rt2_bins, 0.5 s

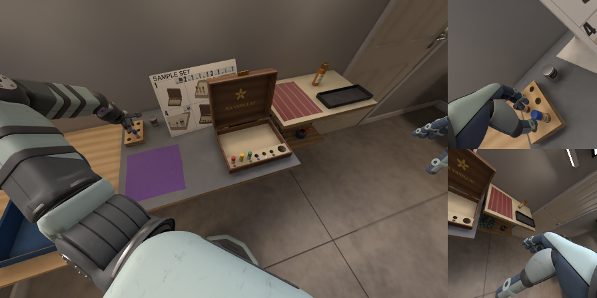R 458 -277 383, -1 0 -100, 100 0 -1, 81, tips 13 -10 103, 18 89 104, 3 90 105, -11 90 102. L 403 633 106, -1 -1 -100, -63 -78 1, 28, tips 12 -19 104, 20 -59 106, 5 -59 105, -9 -34 55. Base. Head 24 55. Camera 119 31 650, 52 23 -82, 41 -91 0

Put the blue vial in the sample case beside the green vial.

0 128 128 128 128 128 128 0 128 128 128 128 128 128 128 128 128 128 128 128 127 128 111 128 128 128 175 129 127 128 128 130 128 128 130 128 128 128 128 128 128 128 128 128
